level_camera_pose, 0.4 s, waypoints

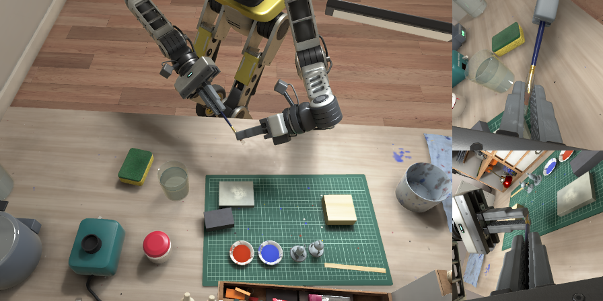R -19 676 575, 57 34 -75, -70 67 -23, 5. L 40 700 510, -86 50 6, 42 65 63, 8. Camera 832, 0 83 55, 100 0 0
R495669394557534425430567477005 L510675377414550506542565563008

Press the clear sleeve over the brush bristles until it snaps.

R495669393557534425430567477036 L509675378414550507543565563005
